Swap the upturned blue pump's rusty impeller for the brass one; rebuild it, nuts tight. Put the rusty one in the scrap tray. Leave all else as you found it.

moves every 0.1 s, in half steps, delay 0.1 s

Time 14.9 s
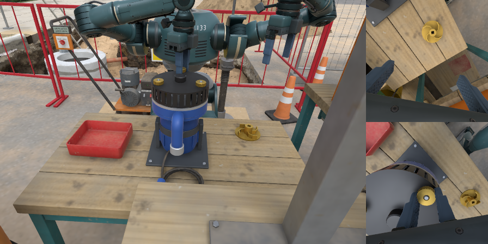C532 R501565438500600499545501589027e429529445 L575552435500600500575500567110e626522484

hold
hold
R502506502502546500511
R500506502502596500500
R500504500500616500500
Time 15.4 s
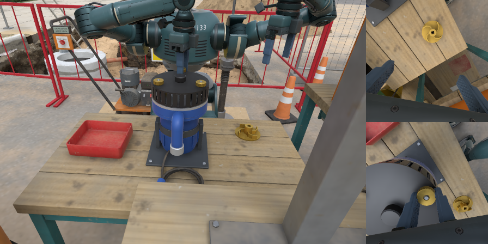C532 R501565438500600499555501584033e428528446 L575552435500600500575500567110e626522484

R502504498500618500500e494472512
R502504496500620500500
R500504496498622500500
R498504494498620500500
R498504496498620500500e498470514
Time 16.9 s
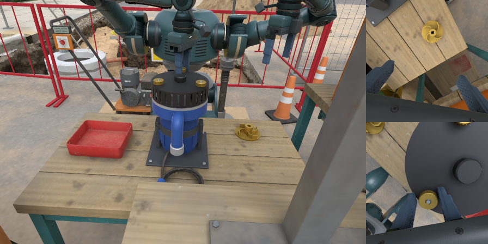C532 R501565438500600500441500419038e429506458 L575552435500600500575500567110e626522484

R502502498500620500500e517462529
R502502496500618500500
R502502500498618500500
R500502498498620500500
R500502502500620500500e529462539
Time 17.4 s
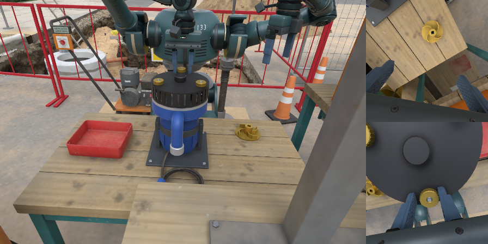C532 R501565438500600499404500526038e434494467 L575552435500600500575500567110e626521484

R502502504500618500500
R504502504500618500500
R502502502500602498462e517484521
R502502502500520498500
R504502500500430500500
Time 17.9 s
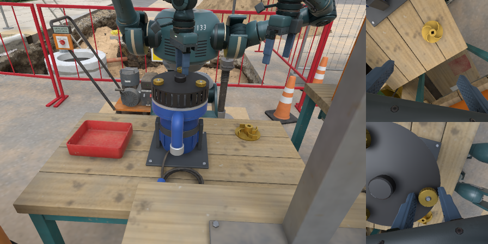C532 R501565438500600500467500594030e438489473 L575552435500600500575500567110e626522484

R504502496500388500500
R504502496500378500500
R504502496500376500500
R506502496502376500500
R506502496502376500500
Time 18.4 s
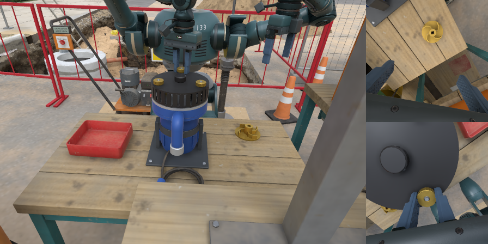C532 R500565439499600499405500532027e432496466 L575551435500600500575500567110e626522484

R506502496502376498500e487538468
R508502496500376498500
R508502496500376498500
R508502496500376498500
R508504496502378498500
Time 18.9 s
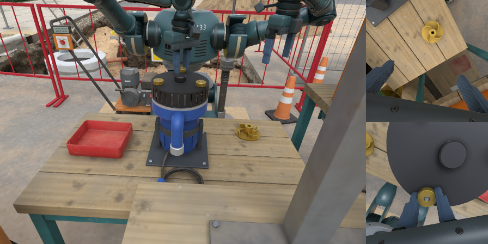C532 R500565438499600500430499429027e428506457 L575552435500600500575500567110e626521484

R510504496502376498500e499536478
R510504498502376498500e501532480
R510504498502376498500e503536478
R510504498502376498500e501536480
R510504500502378498500
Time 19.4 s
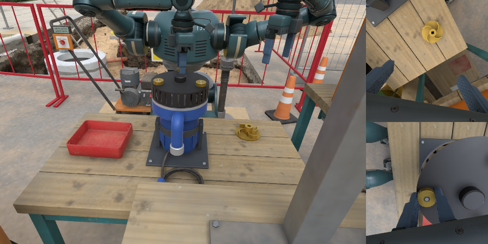C532 R500565438499600499544500410027e427517451 L575552435500600500575500567110e626522484

R510504500502376498500
R508504500502376498500
R508504500502376500500
R508504500502378500500e506528486
R508504500502386500500e506524488
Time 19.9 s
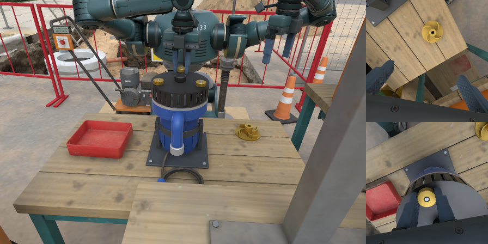C532 R500565438500600499600500500027e427525447 L575552435500600500575500567110e626522484

R506504500502424500500
hold
hold
R506504500
R502500500500500500500
hold
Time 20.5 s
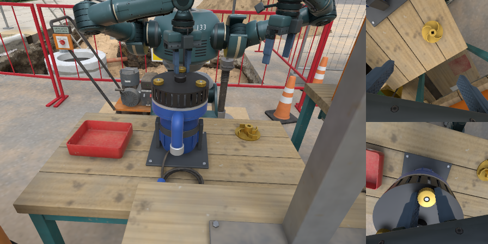C532 R500565438500600499591500542027e428527446 L575552435500600500575500567110e626521484

hold
hold
R500500500500500500500
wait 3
R500500500500506500511
R502502502502546500500
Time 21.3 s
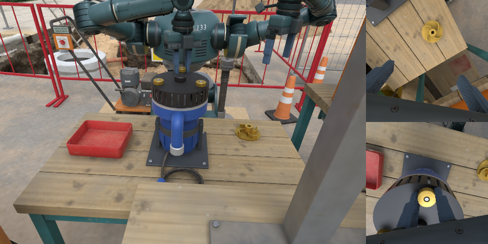C532 R500565438500600499592500540029e428527446 L575552435500600500575500567110e626521484

R504502502502592500500
R502502500500614500500e498472512
R500502498498620500500
R498502498498622500500
R500502498500622500500
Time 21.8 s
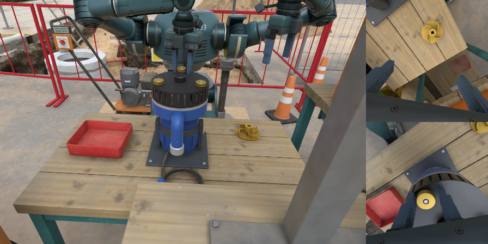C532 R501565438500600500584500445038e427521449 L575552435500600500575500567110e626522484

R500502498500620500500e500468516
R500502498500620500500
R498502498500622500500
R498502498500622500500e501464520
R498502500500620502500
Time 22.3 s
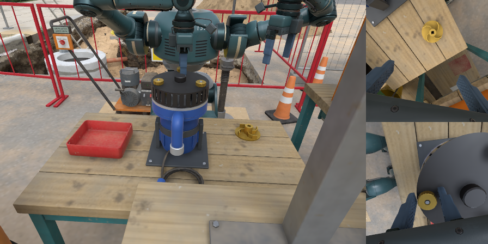C532 R501565438501600500487500401038e427512453 L575552435500600500575500567110e626521484

R498502502500622502500
R500502500498622500500
R502502496498622500500e509462526
R502502496498620500500
R502502496498620500500
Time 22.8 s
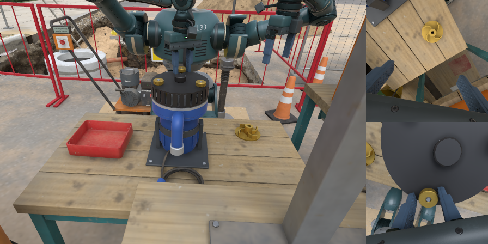C532 R501565438500600500409500458038e429504458 L575552435500600500575500567110e626521484

R502500498498622500500
R502500498498620500500e519462535
R500500500498620500500
R500500500500622500500
R500500500500620498500
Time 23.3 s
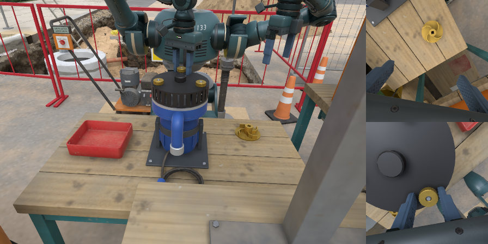C532 R501565438500600500431500572038e435493468 L575552435500600500575500567110e626522484

R500500498498606500462e527466537
R500500500500522500500
R502500500500432500500
R500500498500388500500
R500500496500380500500
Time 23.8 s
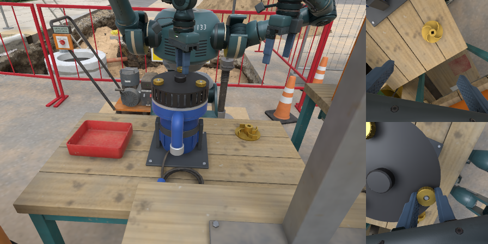C532 R501565439500600500438500579027e436491470 L575552435500600500575500567110e626521484

R500500496500378500500e479536465
R502500494500378500500
R504502494500378500500
R504502494500378500500
R506502492500378500500
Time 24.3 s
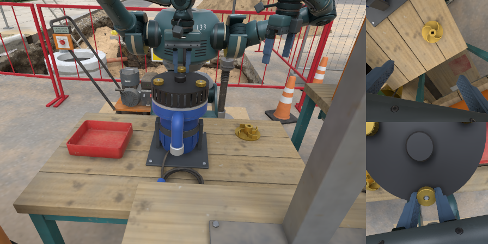C532 R500565439500600500402500480027e430500462 L575551435500600500575500567110e626521484

R508502494500380500500e497536474
R508502494500378500500e499534476
R510502494500378498500e499536476
R510502496500378498500e499536476
R512502496502378498500e501536476
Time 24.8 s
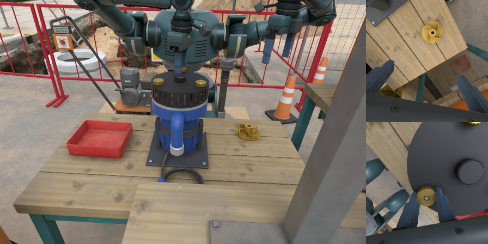C532 R499565438499600499473499404027e427510455 L575552435500600500575500567110e626522484

R512502498502378498500e503536478
R512502500502380498500e503536480
R512502502502380498500e503536480
R512502502502378498500e503534482
R510502504504378498500e502532484
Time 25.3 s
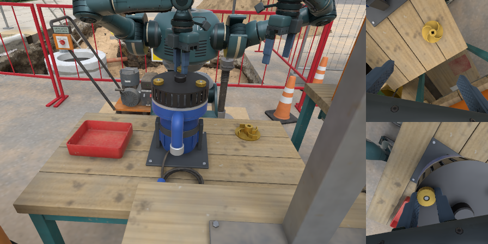C532 R499565437499600499574500432027e427518450 L575552435500600500575500567110e626521484

R508502504504378500500
R508502506504378500500
R506502506504380500500e506526488
R504502506502378500500e502506498
R502502506502378500500
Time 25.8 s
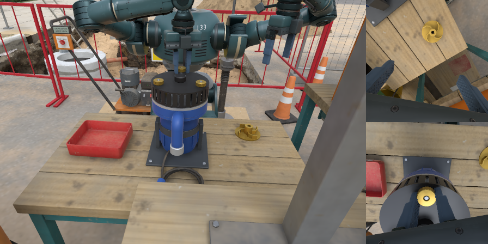C532 R500565437500600499594500535027e427526447 L575552435500600500575500567110e626521484

R502502504502378502500e506522490
R500502504502386502500
R498502504502426502500
R498502502
hold
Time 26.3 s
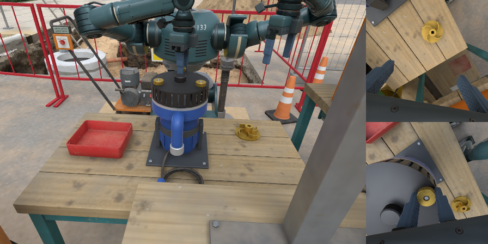C532 R501565438501600499534501594027e428530445 L575552435500600500575500567110e626521484

hold
R498502502502546502511
R498502502500596500500e496476510
R500502500500616500500
R500500500500618500500
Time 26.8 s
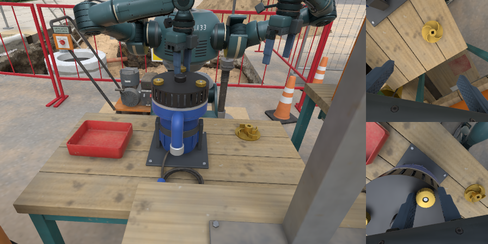C532 R500565438500600499579500561038e428526447 L575552435500600500575500567110e626522484

R500500498500618500500e498470512
R500500498500618500500
R500500500500618500500
R500500500500618500500
R500500500500620500500e497466518
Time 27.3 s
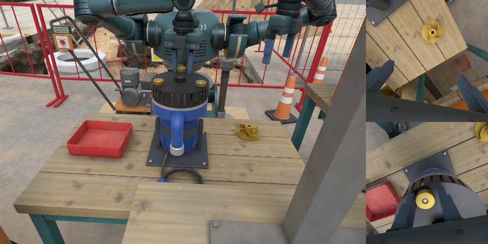C532 R501565438500600500591500458038e427519450 L575552435500600500575500567110e626521484

R500500500500618500500
R500500500498618500500
R500500500498618500500
R500500500500618498500e503466522
R500500500500618498500
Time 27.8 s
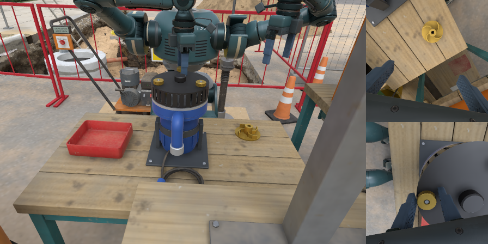C532 R501565438500600500514500401038e428512454 L575552435500600500575500567110e626521484

R500498500500618500500
R500498500500616500500e509464524
R500500500498618500500
R500500500498618500500 L500500500
R500500500500618500500e515464530
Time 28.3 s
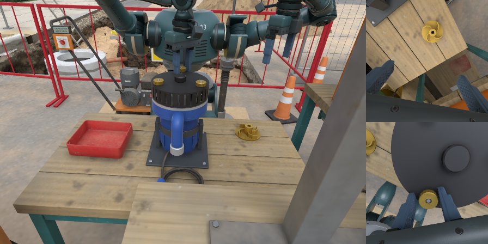C532 R501565438500600499418500442038e430502460 L575552435500600500575500567110e626521484

R500498500500618500500
R500498500498618500500
R500500500498618500500e525462537
R500500500500616498500
R500500500500616498500
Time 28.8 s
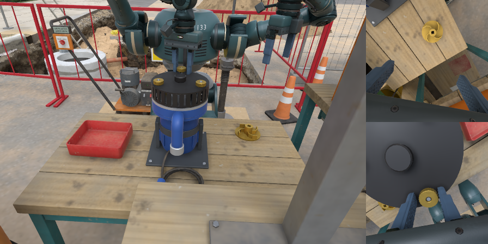C532 R501565438500600500417500556038e436490471 L575552435500600500575500567110e626521484

R500500500500618500500e525476529
R500500500500602500462e519484521
R500500500500520500500
R500500500500430500500
R500500498500388500500
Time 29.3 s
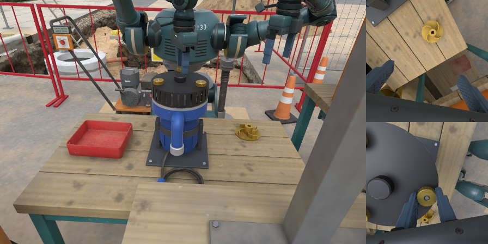C532 R501565439500600500454500589027e440487475 L575552435500600500575500567110e626521484

R502500496500378500500
R502500496500376500500
R502500494500376500500
R504500494500376500500e483538465
R504502494500378500500
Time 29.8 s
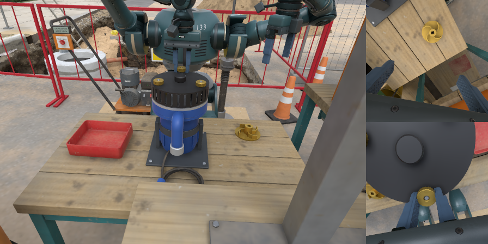C532 R500565439500600500401500488027e430499463 L575551435500600500575500567110e626521484

R506502494500376500500
R508502494500376500500
R508502494500376500500e495536474
R510502496500376498500e497534476
R510502496502376498500e499536476
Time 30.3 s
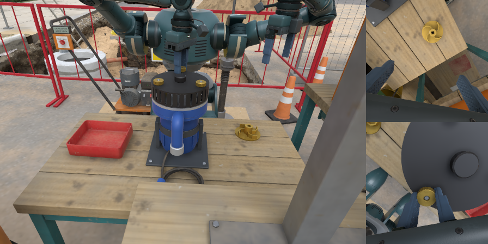C532 R499565438499600499468499405027e427508456 L575551435500600500575500567110e626521484

R512502498502378498500e501536476
R512502498502376498500e501538476
R512502500502376498500e501536478
R512502502502376498500e503536480
R510502502502376498500e505536480
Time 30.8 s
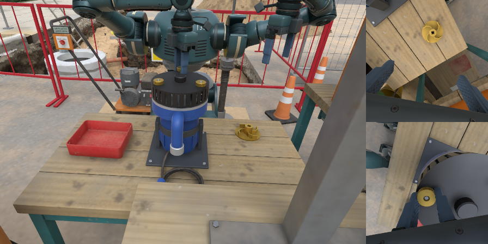C532 R499564438499600499571499430027e427517451 L575552435500600500575500567110e626521484

R510502504504376500500e505534482
R508502504504376500500e506532484
R508502504504378500500e506532484
R506502504502386500500e506530486
R504502504502424500500
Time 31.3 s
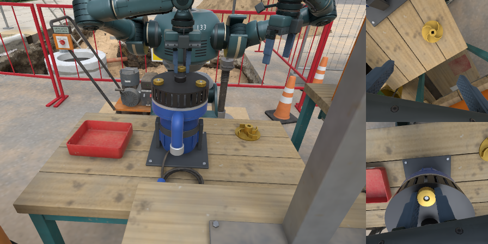C532 R500564437500600499595500531027e427525447 L575552435500600500575500567110e626521484

R504502504
hold
hold
R500500500500500500500
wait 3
R502500502502546500511
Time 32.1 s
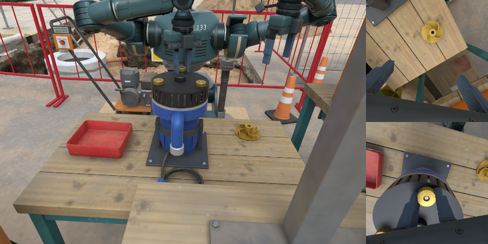C532 R500564437500600499591500542027e427526447 L575552435500600500575500567110e626521484

R502502504502596500500
R502502504500620500500e498472512
R500500500500620500500
R500500500500620500500
R500500500500620500500e500466516
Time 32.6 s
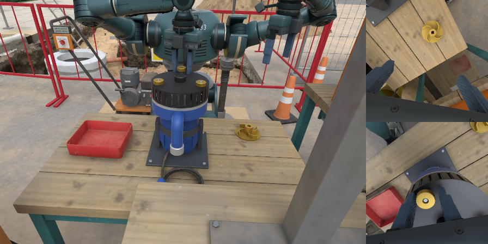C532 R500565438500600500584500445038e427520449 L575552435500600500575500567110e626521484

R500500500498622500500
R500500500498622500500
R500500500500620498500e501468520
R500498500500620498500
R500498500500620500500
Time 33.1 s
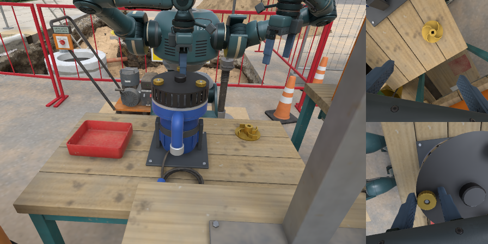C532 R501565438500600500486500401038e427511455 L575552435500600500575500567110e626522484

R500500500500620500500e509464522
R502500500498620500500
R500500500498622500500
R500500500500622500500e513464528
R500500500500620500500
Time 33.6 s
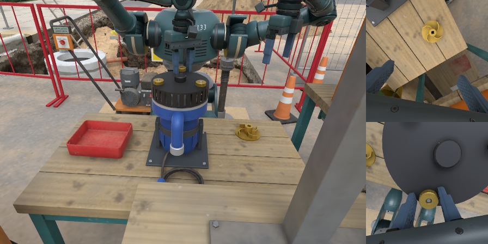C532 R501565438500600500405500470038e430501461 L575552435500600500575500567110e626521484

R500498500500620500500
R500498500498618500500
R500500500498620500500e523460539
R500500500500620498500
R500498500500620498500
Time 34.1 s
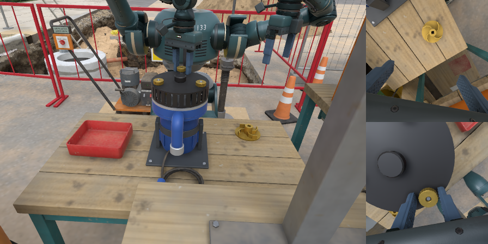C532 R501565438500600500423500564038e435493468 L575552435500600500575500567110e626521484

R500498500500604500462
R502500500500522500500
R500500500500432500500
R498502500500388500500e473530465
R500502500500384500500
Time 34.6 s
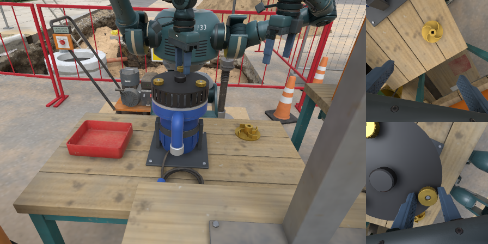C532 R501565438500600500428500570032e435492470 L575552435500600500575500567110e626521484

R502500498500384500500
R502500494500382500500
R504500494500380500500
R504500494500382500500e487534472
R506500494500384498500
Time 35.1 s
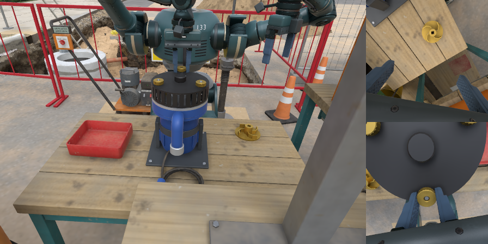C532 R500565439499600501402499479028e430500462 L575551435500600500575500567110e626521484

R506500494500382498500
R508500494500380498500
R506500498500382498500e495532478
R504500498500382498500
R504500498500380500500
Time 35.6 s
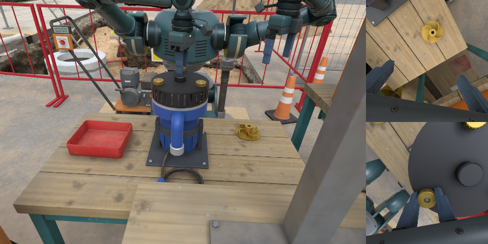C532 R500564438499600500474500404027e428509456 L575552435500600500575500567110e626522484

R504500498500382498500
R504502498502384498500e498530484
R504502498502382500500
R504502498502380500500
R504502498502380500500
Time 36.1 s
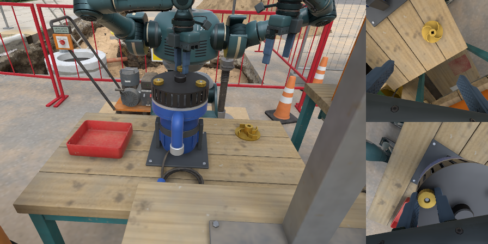C532 R500564438500600499574500432027e427517451 L575552435500600500575500567110e626522484

R504500498502382500500e502528486
R504500498502384500500
R504498498502382500500
R504496496502380500500e504506496
R504496496500382500500e502496500
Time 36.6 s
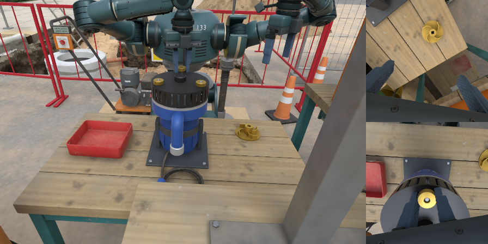C532 R500564438500600500589500545027e427525447 L575552435500600500575500567110e626522484

R504494496500382500500
R504492496500390500500
R504492496500430500500
hold
R504496498500496498500
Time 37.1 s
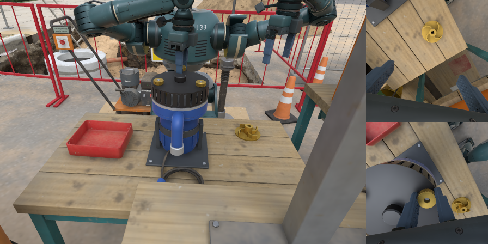C532 R500563438499600500535500594027e428528445 L575552435500600500575500567110e626521484

R502498498498500498500
hold
hold
R502488498
R502476498
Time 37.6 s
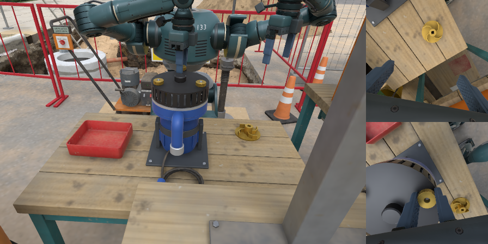C532 R500563438500600500534500594027e428528446 L575552435500600500575500567110e626521484

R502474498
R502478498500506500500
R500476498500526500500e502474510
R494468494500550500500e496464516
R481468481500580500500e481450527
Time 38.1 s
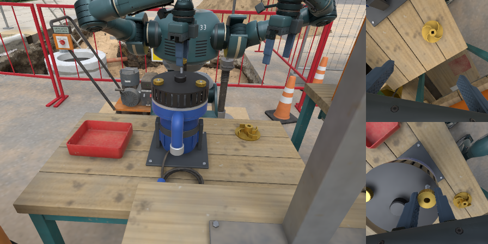C532 R500556437500600500551500586027e429522448 L575552435500600500575500567110e626522484

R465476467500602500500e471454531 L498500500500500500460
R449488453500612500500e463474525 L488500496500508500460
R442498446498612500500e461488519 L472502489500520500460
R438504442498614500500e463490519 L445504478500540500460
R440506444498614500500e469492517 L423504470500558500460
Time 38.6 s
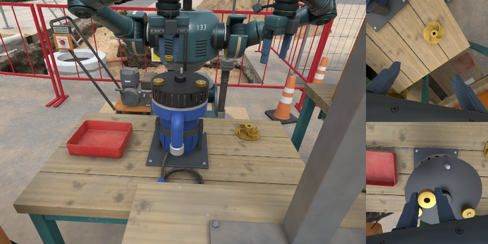C532 R487553425500600500600500502028e420515454 L569552432500600500584500554081e623519480

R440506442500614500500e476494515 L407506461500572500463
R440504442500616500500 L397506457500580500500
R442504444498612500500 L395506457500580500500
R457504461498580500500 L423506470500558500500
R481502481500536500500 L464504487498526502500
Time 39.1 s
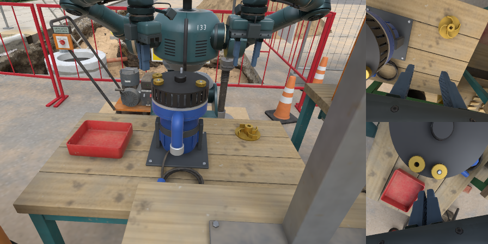C532 R472554411501600500558500418000e415515457 L544554422501600501600499491044e605514462

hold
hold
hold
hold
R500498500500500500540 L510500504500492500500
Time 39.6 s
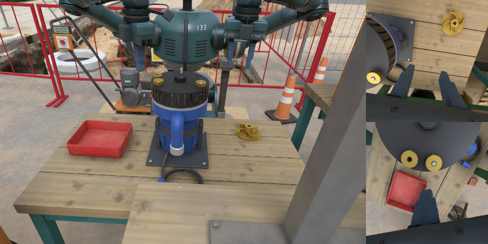C532 R471554411500600500555500416000e415515457 L543554422500600500599500489044e605514462

R500496500500500500540 L526500511502482500500
R500496500500500500540 L547498519502466500500
R500498500500500500537 L567498528500450500500
L585496534500438500500
L595496539500432500500e562518568
